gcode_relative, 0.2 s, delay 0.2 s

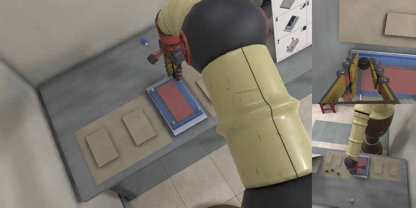R 553 -440 67, 0 0 -100, -94 33 0, 24. Base. Camera 236 -27 900, 33 -29 -90, -82 -55 -13

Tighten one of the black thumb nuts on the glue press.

G91 G1 X0.0 Y0.0 Z0.0 A-0.1 B-0.2 C-24.2 S14.0
